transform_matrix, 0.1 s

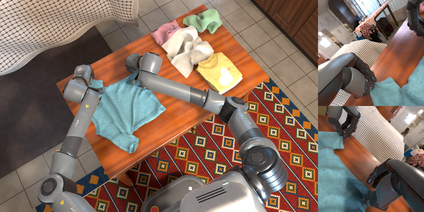R 691 -105 794, 0 -1 -100, 98 21 0, 25, tips 16 26 123, 25 68 124, 6 68 124, -14 68 121. L 761 81 793, 17 -7 -98, -89 42 -18, 0, tips 15 -45 120, 24 -54 124, 6 -55 123, -13 -50 121. Base. Camera 143 74 1834, 32 -17 -93, -50 -87 -1
right matrix: -0.209 0.978 0.001 0.691 0.978 0.209 -0.008 -0.105 -0.008 0.000 -1.000 0.794; gripper: 0.025; thumb: 0.016 0.026 0.123; index: 0.025 0.068 0.124; middle: 0.006 0.068 0.124; ring: -0.014 0.068 0.121
left matrix: -0.421 -0.892 0.167 0.761 -0.907 0.415 -0.070 0.081 -0.007 -0.181 -0.984 0.793; gripper: 0.000; thumb: 0.015 -0.045 0.120; index: 0.024 -0.054 0.124; middle: 0.006 -0.055 0.123; ring: -0.013 -0.050 0.121
base: 0.000 0.000 0.000

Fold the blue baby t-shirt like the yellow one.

right matrix: -0.208 0.978 0.003 0.690 0.978 0.208 -0.008 -0.106 -0.009 0.001 -1.000 0.790; thumb: 0.017 0.027 0.123; middle: 0.006 0.067 0.124; ring: -0.014 0.067 0.121
left matrix: -0.421 -0.892 0.167 0.761 -0.907 0.415 -0.070 0.081 -0.007 -0.181 -0.983 0.793; thumb: 0.020 -0.068 0.109; index: 0.023 -0.038 0.117; middle: 0.006 -0.047 0.119; ring: -0.013 -0.051 0.121
